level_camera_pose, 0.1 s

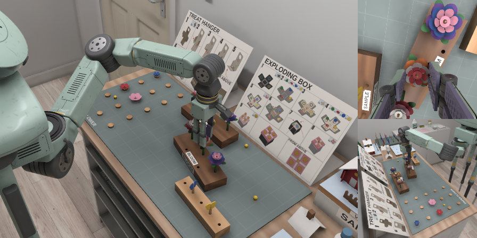R 88 833 898, 0 100 0, -66 0 -75, 34. Base. Camera 955, 1 65 76, 100 -1 0
R522708475500600500434500425034 B500500500

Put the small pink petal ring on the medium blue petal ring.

R522708475500600500434500425033
